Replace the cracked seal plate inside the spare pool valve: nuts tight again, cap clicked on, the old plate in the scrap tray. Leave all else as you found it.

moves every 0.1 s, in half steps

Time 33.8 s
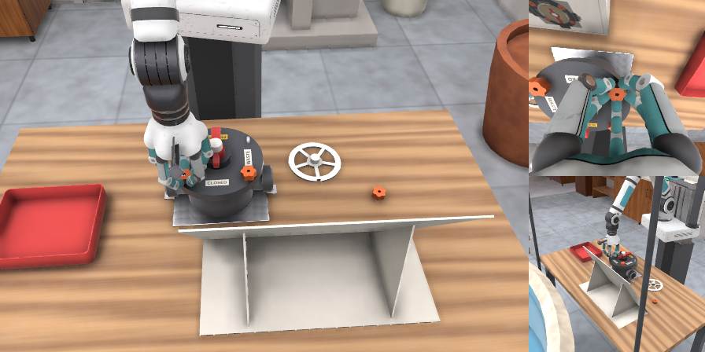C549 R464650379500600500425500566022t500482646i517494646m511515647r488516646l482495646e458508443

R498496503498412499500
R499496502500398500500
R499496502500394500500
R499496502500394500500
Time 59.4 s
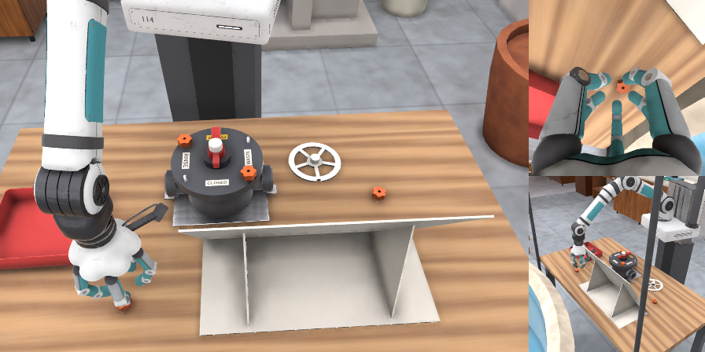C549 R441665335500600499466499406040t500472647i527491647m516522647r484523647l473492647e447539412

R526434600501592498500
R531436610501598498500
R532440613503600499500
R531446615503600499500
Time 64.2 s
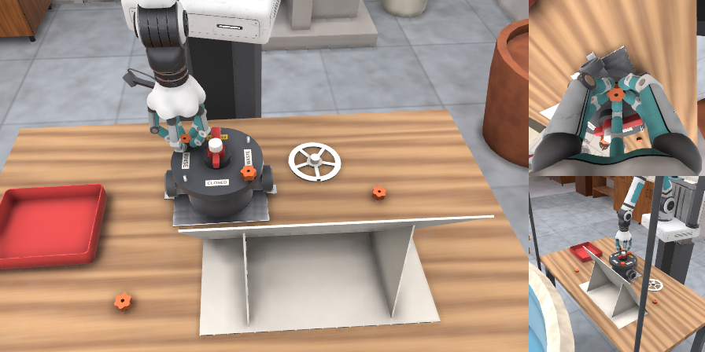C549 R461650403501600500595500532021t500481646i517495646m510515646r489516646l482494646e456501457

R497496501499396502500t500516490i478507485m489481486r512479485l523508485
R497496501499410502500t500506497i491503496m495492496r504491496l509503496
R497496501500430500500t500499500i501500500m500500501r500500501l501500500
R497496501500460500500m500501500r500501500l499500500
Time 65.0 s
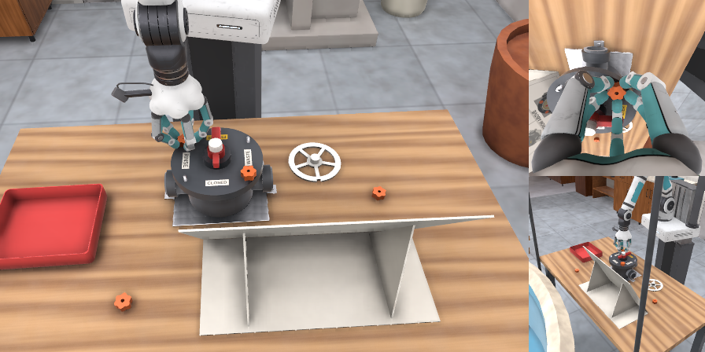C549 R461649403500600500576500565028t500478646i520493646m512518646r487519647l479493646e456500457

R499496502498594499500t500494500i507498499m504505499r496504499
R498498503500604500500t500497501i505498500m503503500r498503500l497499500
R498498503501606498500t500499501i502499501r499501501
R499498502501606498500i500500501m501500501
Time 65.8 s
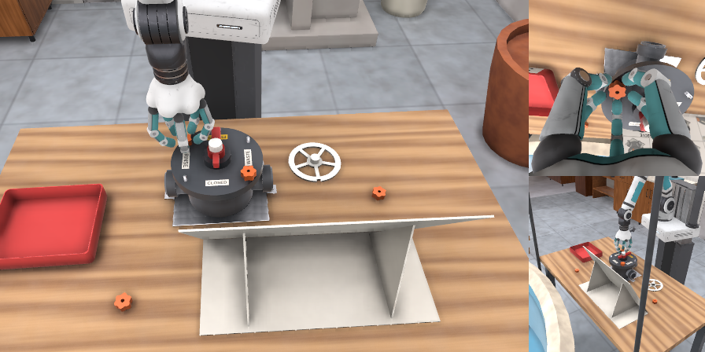C549 R461648403500600500574500433038t500473647i526492647m516521647r484522647l475492646e456500458

R499500502500606500500
R499500502500606500500
R499498502500606500500
R497498501498606499500
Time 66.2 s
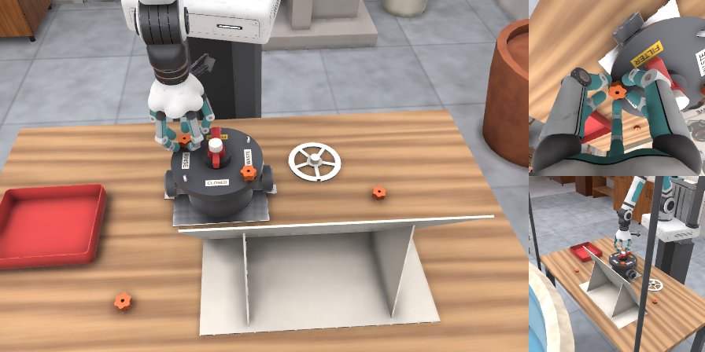C549 R461648403499600500496500400038t500473647i526492647m516521647r484522647l475492646e456500458

R497498501498606499500
R498498503501606498500
R498498503501606498500
R499498502500606500500
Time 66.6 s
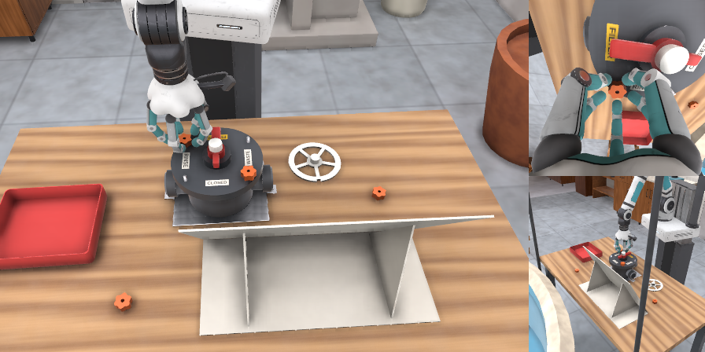C549 R461648403500600500426500432038t500473647i526492647m516521647r484522647l475492646e456500458

R497498501500606500500
R499498502498606499500
R499500502498606499500
R498500503500606500500
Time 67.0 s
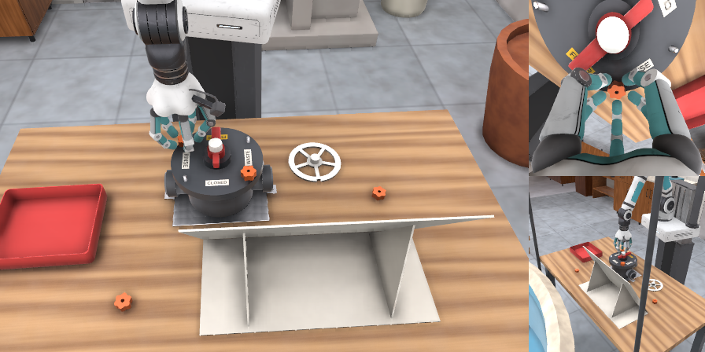C549 R461649403500600500400500504038t500473647i526492647m516521647r484522647l475492646e456500458

R496500502500606500500
R497502501500604500500t500501500i498500500m499499500r501498500
R499504502500590500500t500505500i495502500m497496500r503495500l503501501
R499504502500570500500t500508500i492503500m495494500r505493500l507502501
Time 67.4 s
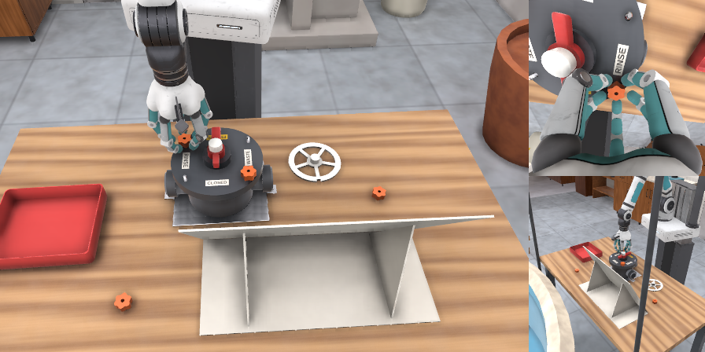C549 R461649403500600500422500562035t500475647i524492647m515520647r485520647l475492646e456500457

R498502503500540500500t500506500i495502500m497496500r503495500l510503500
Rt500505500i494502500m497496500r504495500l505502500
Rt500501500i498500499r501498499l502501499
R499498502500500500500t500508496i488504494m493491495r507490494l511504494
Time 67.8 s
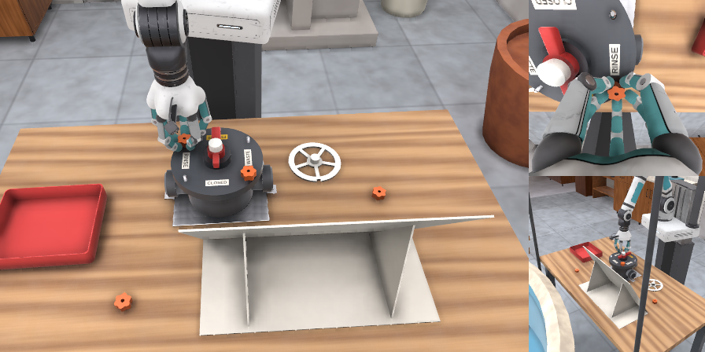C549 R461649403500600500434500575025t500480647i520493648m512516647r488517648l480493648e456500457

Rt500516491i478507486m487483487r514481486l522507486
Rt500517490i476508485m487482486r515480485l524508485
R498498503500496500500t500515491i479507487m488484488r513482487l521506487
R498498503500478500500
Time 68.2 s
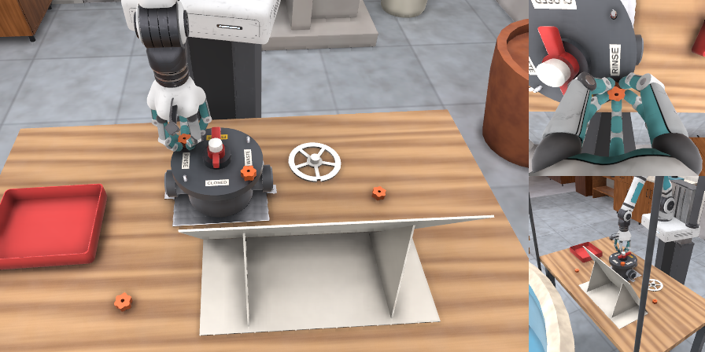C549 R461650403500600500432500574022t500481646i519494647m511515646r488515647l482494646e456501457

R498498503500452500500t500514492
R498498503498424499500m489484488
R498498503498406499500
R498496503500396500500t500516491i476507485m487482486r515481485l523506486
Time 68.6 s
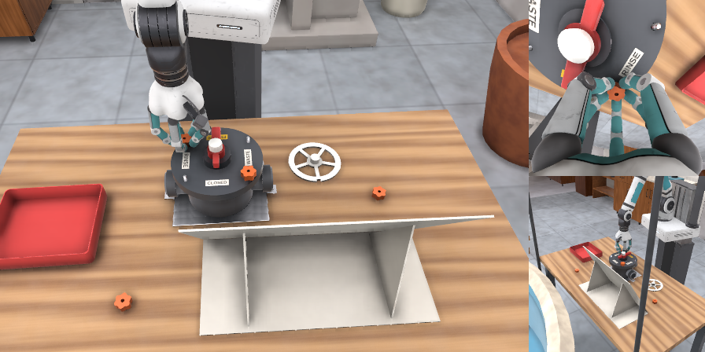C549 R461650403500600499406500534021t500481646i519494647m511515646r488515647l482494646e456500457

R499496502500394500500t500519489i474508482m486480484r517479482l526507483
R498498503500394500500t500520488i471509480m484478482r518477481l528508481
R498496503500394500500
R498496503500394500500r518477481l528507481
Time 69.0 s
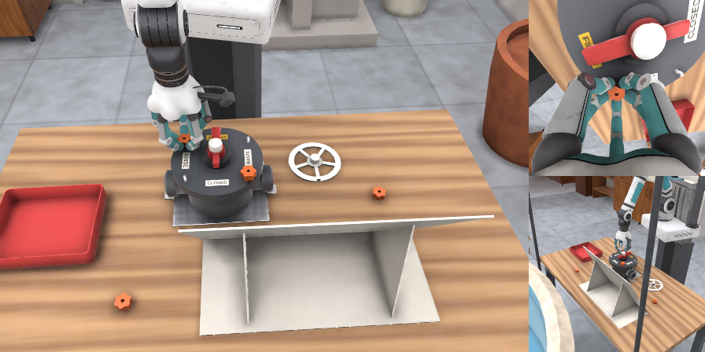C549 R461650403500600500409500458021t500481646i518494646m511514646r489515646l482494646e456500457

R498496503500394500500
R498496503500394500500
R498496503500392500500
R498496503500392500500
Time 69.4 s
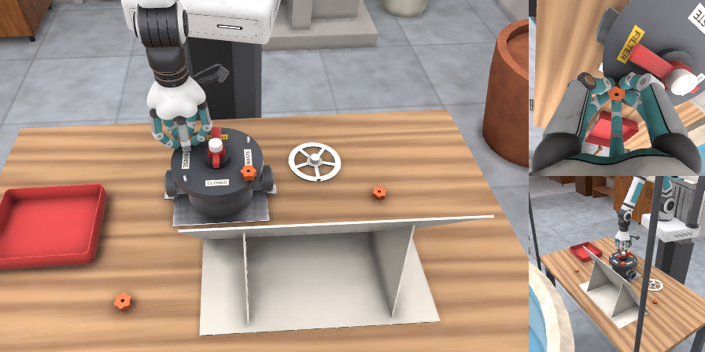C549 R461650403500600500475500403021t500481646i518494646m511514646r489515646l482494646e456500457

R498496503499394502500
R498496503499394502500
R496496502500394500500
R496496502500394500500
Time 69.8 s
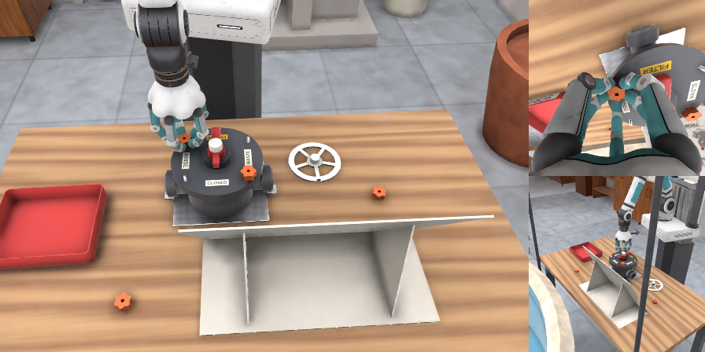C549 R461650403500600500550500413021t500481646i518494646m511514646r489515646l482494646e456500457

R496496502500394500500
R496496502500394500500
R496496502500394500500i471508480l528505482
R496496502499394502500
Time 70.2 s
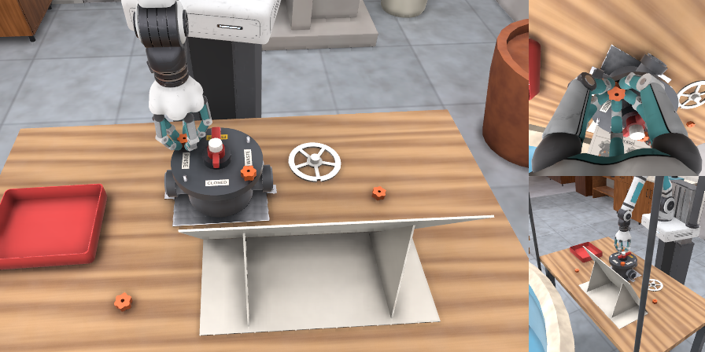C549 R461650403500600500596500473021t500482646i518494646m511515646r489515646l482494646e456500457

R496496502499392502500
R496496502500392500500
R496496502500394500500
R496496502500396500500t500516490i476507484m487482486r516482485l523505485
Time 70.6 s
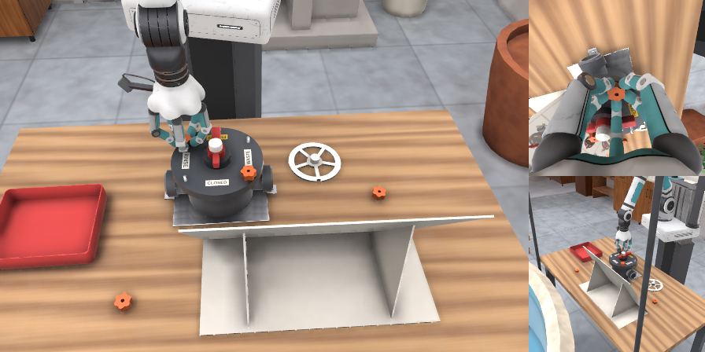C549 R461650403500600500587500549021t500481646i518494646m510515646r488515646l482494646e456500457

R497496501500410500500t500506497i490503496m495493496r507493496l510502496
R497496501500430500500t500499500i501500500m501500500r501500500l501500500
R497494501498460499500r500501500l499500500
R497494501498488499500m500500499r500500499
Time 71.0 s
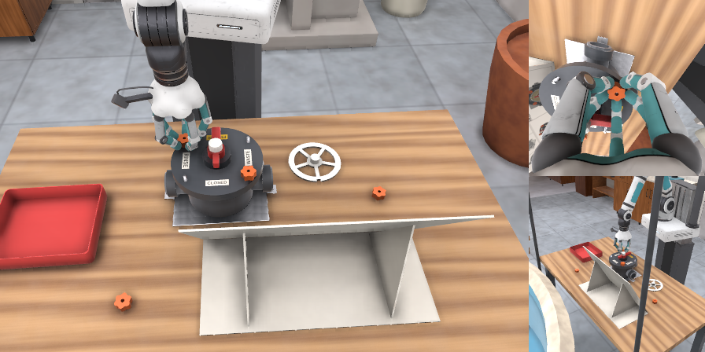C549 R461649403500600500559500581026t500480647i520494647m512517647r487517648l480493647e456500457

R496494502500520500500t500500499i500499499m500500499r500500499l500500499
R499492502500548500500t500498499i502499499m501501499r499501499l498499499
R499492502500576500500t500493500i505498500m504505500r497504499l495498499
R499496502500594500500t500494500m504505500l495497499
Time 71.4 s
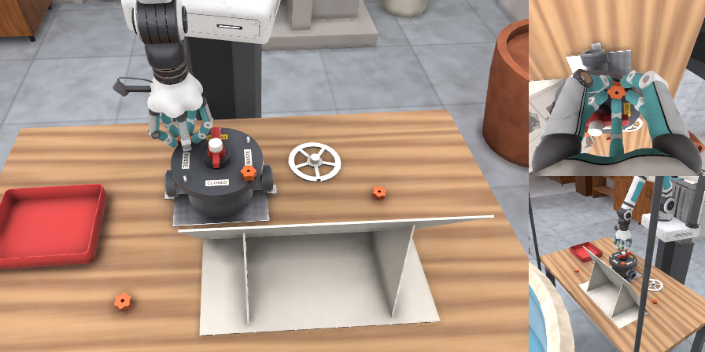C549 R461648403500600500586500550032t500476646i523493646m514519646r485519646l477493646e456500458

R499498502500604500500t500496501r498503500l497499500
R499500502500606500500
R498498503500606500500
R498498503500606500500
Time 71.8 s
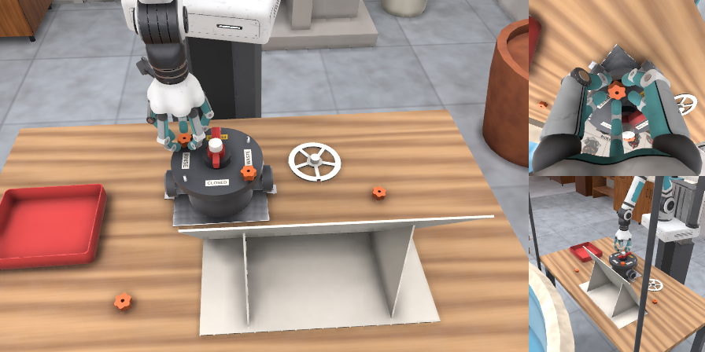C549 R461648403500600500597500475038t500473647i525492647m516522646r484521646l475492646e456500458

R499498502500606500500
R499500502500606500500
R497500501501606498500m499500500
R497498501499606497500
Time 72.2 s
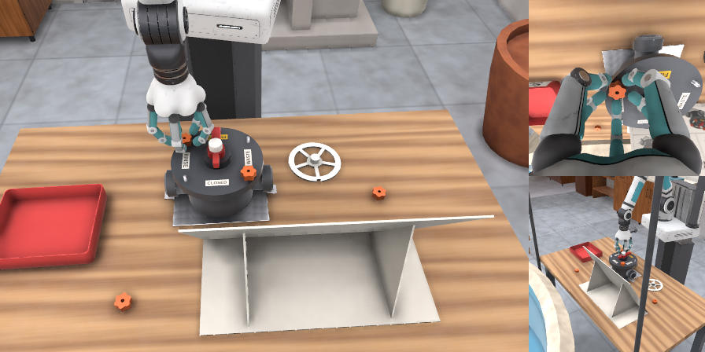C549 R461648403500600500552500414038t500473647i525492647m516522646r484521646l475492646e456500458

R497498501498606499500
R498498503500606500500
R498498503500606500500
R499498502500606500500
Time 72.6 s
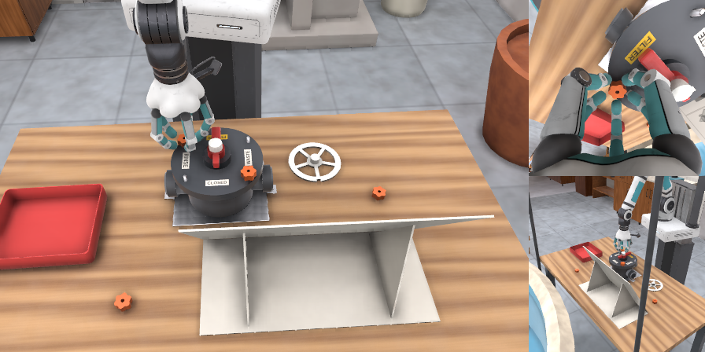C549 R461648403500600500476499403037t500473647i525492647m515522646r484521646l475492646e456500458

R499500502500606500500
R499500502500606500500
R499498502498606499500
R498498503498606499500
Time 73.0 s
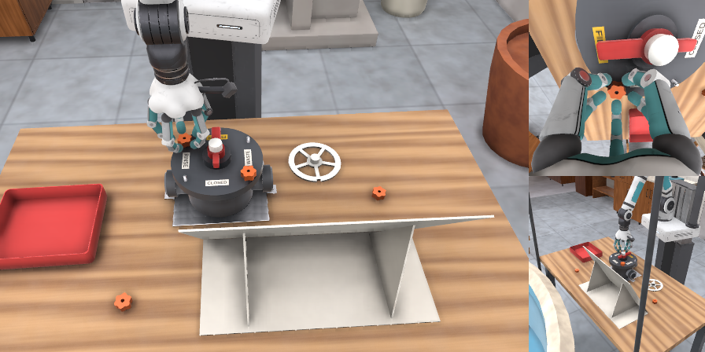C549 R461648403500600499415499448037t500473647i525492647m515522646r484521646l475492646e456500458

R496498502501606498500
R497498501501606498500
R499500502500606500500
R499502502500606500500
